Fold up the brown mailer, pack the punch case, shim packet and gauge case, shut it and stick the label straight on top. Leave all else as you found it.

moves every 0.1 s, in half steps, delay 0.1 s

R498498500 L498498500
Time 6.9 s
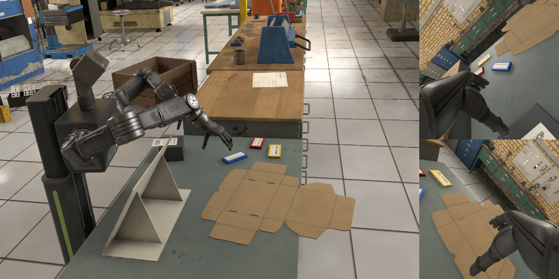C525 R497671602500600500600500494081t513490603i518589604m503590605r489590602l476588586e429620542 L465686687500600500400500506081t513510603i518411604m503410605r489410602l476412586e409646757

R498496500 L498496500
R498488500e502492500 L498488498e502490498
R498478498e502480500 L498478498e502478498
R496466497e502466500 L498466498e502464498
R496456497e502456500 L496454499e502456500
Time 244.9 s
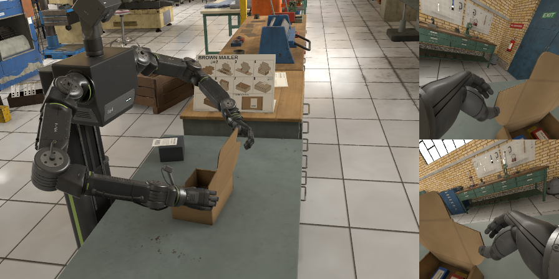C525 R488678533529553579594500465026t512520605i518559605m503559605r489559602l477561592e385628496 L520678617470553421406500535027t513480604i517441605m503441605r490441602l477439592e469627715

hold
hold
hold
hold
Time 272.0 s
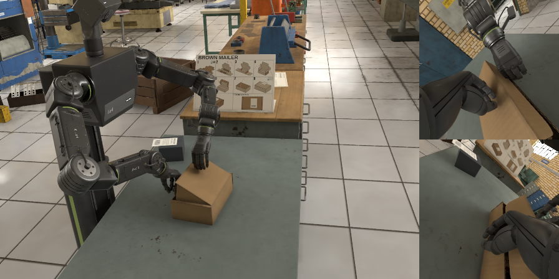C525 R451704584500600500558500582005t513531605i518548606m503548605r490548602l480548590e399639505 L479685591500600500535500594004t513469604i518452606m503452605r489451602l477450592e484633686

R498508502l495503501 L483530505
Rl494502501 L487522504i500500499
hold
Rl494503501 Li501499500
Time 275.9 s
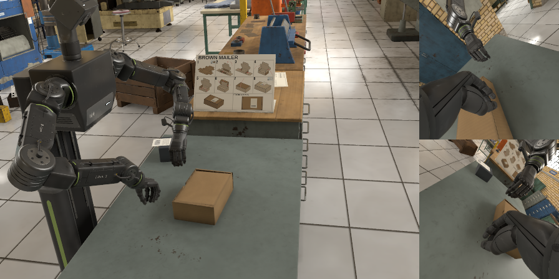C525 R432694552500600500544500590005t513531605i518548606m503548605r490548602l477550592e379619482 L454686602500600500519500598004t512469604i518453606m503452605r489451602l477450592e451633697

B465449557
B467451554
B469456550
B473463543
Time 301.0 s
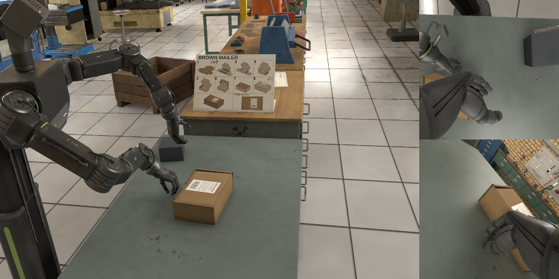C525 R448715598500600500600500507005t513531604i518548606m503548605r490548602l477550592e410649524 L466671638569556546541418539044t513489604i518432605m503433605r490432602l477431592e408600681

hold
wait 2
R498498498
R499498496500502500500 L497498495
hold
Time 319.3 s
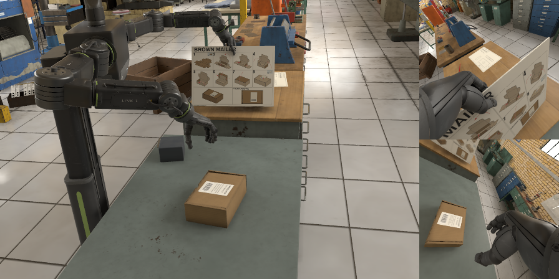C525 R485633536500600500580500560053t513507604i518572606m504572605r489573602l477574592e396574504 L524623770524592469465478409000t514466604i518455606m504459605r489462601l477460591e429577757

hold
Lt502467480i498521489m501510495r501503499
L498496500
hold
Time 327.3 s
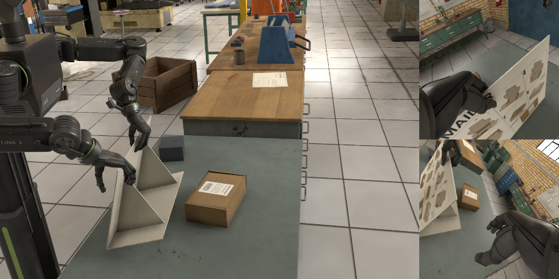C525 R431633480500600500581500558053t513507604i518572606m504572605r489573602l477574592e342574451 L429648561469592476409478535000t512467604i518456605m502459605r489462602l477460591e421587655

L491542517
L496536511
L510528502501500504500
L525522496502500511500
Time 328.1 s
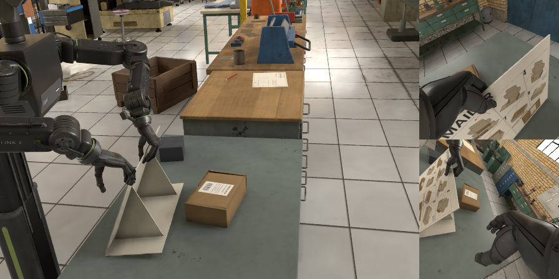C525 R431633480500600500581500558053t513507604i518572606m504572605r489573602l477574592e342574451 L436660561458588479412466534000t512467604i518456605m502459605r489462602l477460591e421591652

L531512495
L513504498501498506500
hold
hold
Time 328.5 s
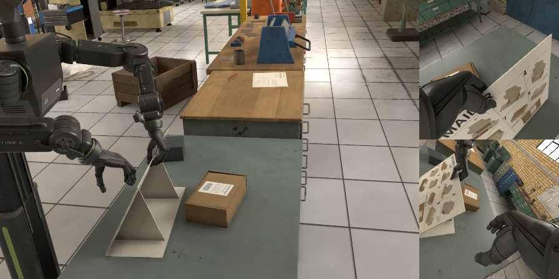C525 R432633480500600500581500558053t513507604i518572606m504572605r489573602l477574592e342574451 L441662560451585480415459534000t512467604i517456605m502459605r488462602l477460591e422592647

hold
L498500502t498475488i499517492m502508496r503505497
Lt498491497i500506498m501503499r501502499
Lt500501500i500499500m499500500r499500500
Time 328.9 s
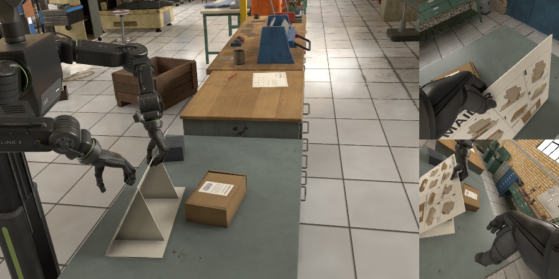C525 R431633480500600500581500558053t513507604i518572606m504572605r489573602l477574592e342574451 L441662560451585480415459533000t512467604i517456605m504459606r489462602l477460591e422592647

Li500499500m498499500r499499500l500498500
Lt499501499i500498499m499498499r499498500l500497500
Lt499502499i500498499m500497499r500497500l499497500
Lt500505499i500495499m500493499r500494499l500493500
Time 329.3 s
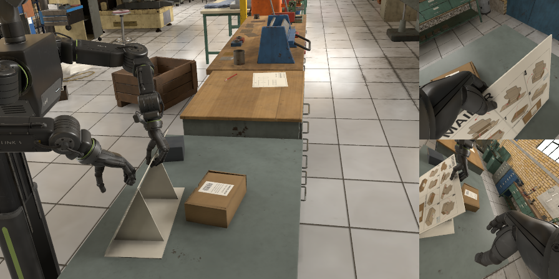C525 R431633480500600500581500558053t513507604i518572606m504572605r489573602l477574592e342574451 L441662560451585480415459533002t512469604i517453605m502457605r488460602l477458591e422592647

Lt500510500i500489500m500489500r500482502l499486501
Lt501514500i500485500m501485500r500481501l500483501
Lt501514500i500486500m501487500r501482500l500483501
Lt501509500i500491500m501488500r502490499l500489500
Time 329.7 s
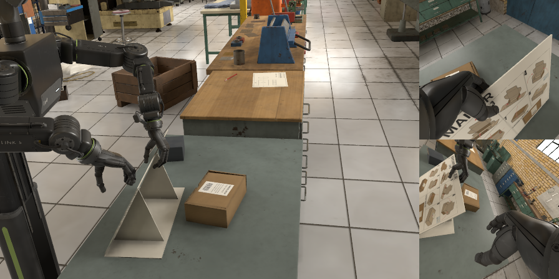C525 R431633480500600500581500558053t513507604i518572606m504572605r489573602l477574592e342574451 L441662560451585480415459533026t512481604i517441605m503443605r488443603l476443592e422592647

Lr501494499l501492499
L497498504r501497500
Lm500499500
L499494504
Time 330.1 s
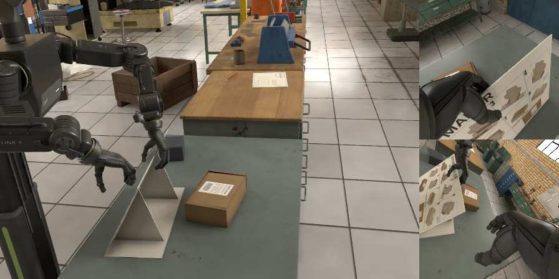C525 R431633480500600500581500558053t513507604i518572606m504572605r489573602l477574592e342574451 L441662560451585480415459533040t513487604i517435605m503434605r489435602l477433592e422592647

L509480506
L518462511
L532440516
L539426519e504458511
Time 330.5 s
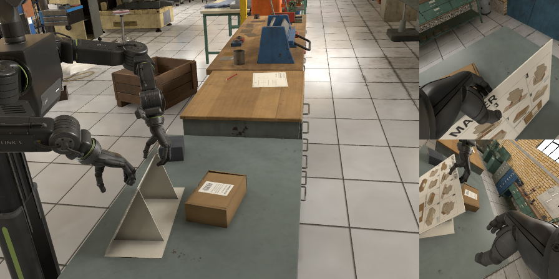C525 R431633480500600500581500558053t513507604i518572606m504572605r489573602l477574592e342574451 L443658561451585480415459533040t513487604i517435605m503434605r489434602l477433591e422591648

L541422519e505454507
L535432518
L522454512
L509478508
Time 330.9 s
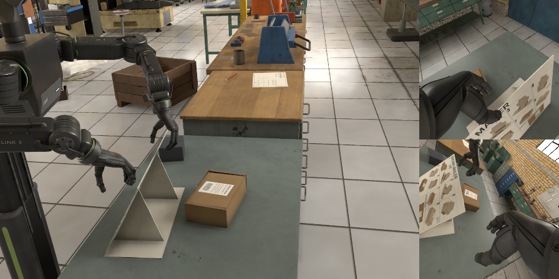C525 R431633480500600500581500558053t513507604i518572606m504572605r489573602l477574592e342574451 L450646564451585480415459533040t513487604i517435605m503434605r489434602l477433591e423584650

hold
hold
hold
L497478520t500506500i500494500m500494500r500494500l500494500
L496458544t500511500i500488500m500489500r500488500l500489499
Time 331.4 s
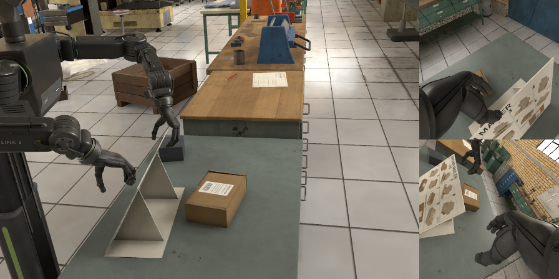C525 R431633480500600500581500558053t513507604i518572606m504572605r489573602l477574592e342574451 L451644565451585480415459533041t513487604i517434605m503434605r489434602l477432591e423582650

L491446578t500514500i500486500m500486500r500486500l500488498
R497498504 L486448605
L481460623l500496499
L478472628e448482603
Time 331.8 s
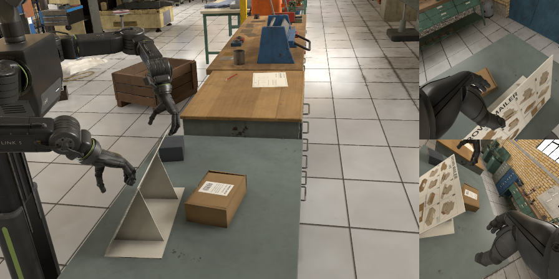C525 R431633480500600500581500558053t513507604i518572606m504572605r489573602l477574592e342574451 L450635578452585479415460533068t513501604i518420605m503420605r489420602l477419590e420579661

L479484608r500499500
L484492582
L490498547
hold
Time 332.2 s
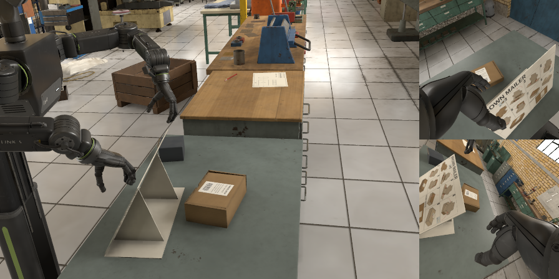C525 R431633481500600500581500558053t513507604i518572606m504572605r489573602l477574592e342574451 L447633596452585479415459533070t513502604i518420605m503419605r489419602l477420590e411576677

hold
hold
hold
hold
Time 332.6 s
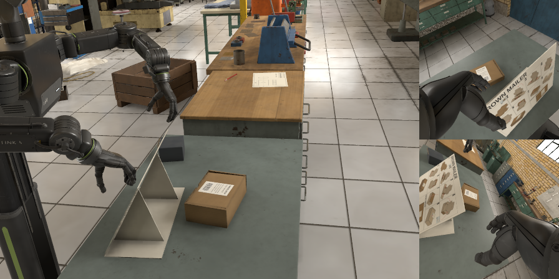C525 R432633480500600500581500558053t513507604i518572606m504572605r489573602l477574592e342574451 L447633597451585480415459533070t513502604i518420605m503419605r489419602l477420590e410576679

hold
hold
hold
hold
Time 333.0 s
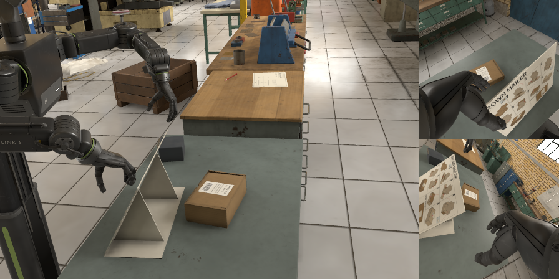C525 R431633480500600500581500558053t513507604i518572606m504572605r489573602l477574592e342574451 L447633597451585480415459533070t513502604i518420605m503419605r489419602l477420590e410576679

hold
hold
hold
hold
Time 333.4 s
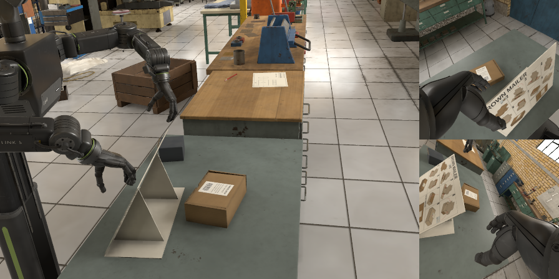C525 R432633480500600500581500558053t513507604i518572606m504572605r489573602l477574592e342574451 L447633597451585480415459533070t513502604i518420605m503419605r489419602l477420590e410576679

done
